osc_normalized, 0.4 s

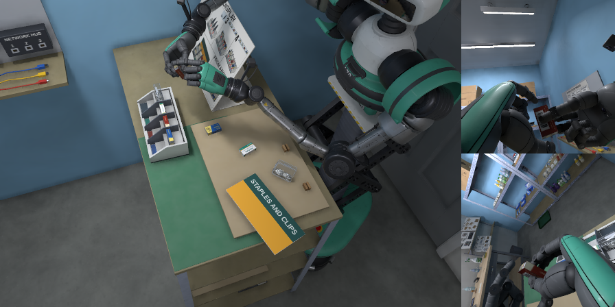R 596 -171 1136, 11 99 -7, 89 -13 -43, 9, tips 15 34 124, 24 57 126, 7 58 125, -10 42 56, -22 42 51. L 587 -157 1142, 73 -62 -29, -44 -9 -89, 49, tips 15 -3 124, 15 -90 126, 6 -44 67, -10 -42 59, -22 -41 53. Base. Camera 756 674 1926, -21 -53 -82, -94 34 3

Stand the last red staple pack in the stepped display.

[0.000, -0.012, -0.001, 0.000, 0.000, 0.000, 1.00, 0.000, 0.000, 0.000, 0.000, 0.000, 0.000, 0.000, 0.000, 0.000, 0.000, 0.000, 0.000, 0.000, 0.000, 0.000, -0.011, 0.009, 0.005, 0.000, 0.000, 0.000, -0.18, 0.000, 0.000, 0.000, 0.000, -0.006, 0.000, 0.000, 0.002, 0.026, 0.001, 0.003, 0.021, -0.001, 0.003, 0.017, 0.000, 0.000, 0.000]
